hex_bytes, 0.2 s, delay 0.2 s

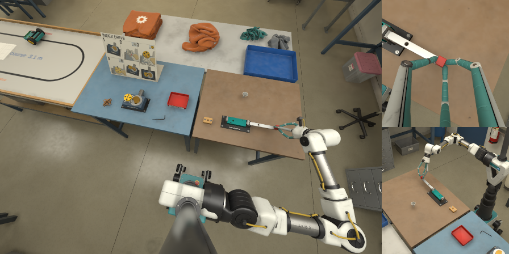R 587 853 323, -8 86 50, 97 19 -17, 17, tips 0 -28 203, 8 2 199, -8 3 200. Base. Camera 1783, -1 93 36, 100 1 0

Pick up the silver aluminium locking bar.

7EB6F282D7DE8037F1FD2800800800800800800800800800800800800
